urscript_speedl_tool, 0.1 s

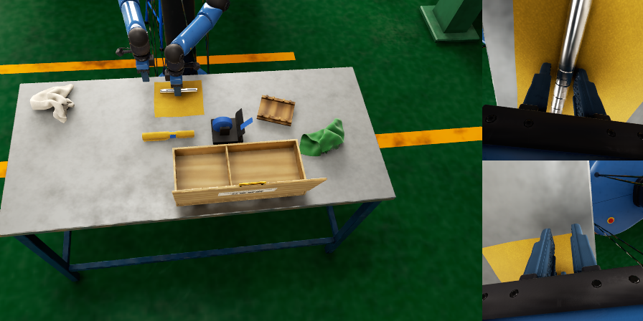R -302 1386 1151, 0 100 0, -11 0 99, 25. L -168 1435 1124, 0 100 0, 10 0 -99, 32. Base. Camera 2312, 7 88 48, 100 -8 0

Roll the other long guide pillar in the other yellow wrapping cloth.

speedl(in_tool([-0.013, 0.001, 0.003, 0.00, 0.00, 0.00]), a=5) # right
rq_move(188) # right
speedl(in_tool([0.000, 0.000, -0.036, 0.00, 0.00, 0.00]), a=5) # left
rq_move(169) # left
set_base([0.000, 0.000, 0.00])
